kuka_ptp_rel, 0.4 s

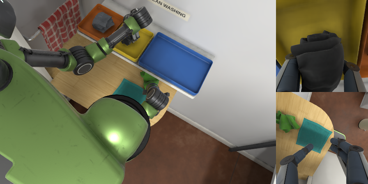R joints 11 -17 133 25 -85 143, 390 -238 303, 0 -1 -100, -87 -50 0, 45, tips 0 -32 146, 12 30 147, -12 30 147. L joints -25 37 75 -42 -109 -95, 646 34 365, 5 -2 -100, 28 96 -1, 27, tips 0 23 146, 12 -21 147, -12 -21 147. Torso joints 837. Base. Camera 15 -260 1284, 37 9 -93, 50 -86 11

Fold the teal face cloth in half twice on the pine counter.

L: PTP_REL {A1 -0.32, A2 0.16, A3 -0.31, A4 0.00, A5 -0.09, A6 0.35}
L: GRIP(39.5)
L: SET_thumb({thumb_x 0.0, thumb_y 6.5, thumb_z 0.1})
L: SET_index({index_x 0.0, index_y -6.3, index_z 0.2})
L: SET_middle({middle_x 0.0, middle_y -7.1, middle_z 0.3})
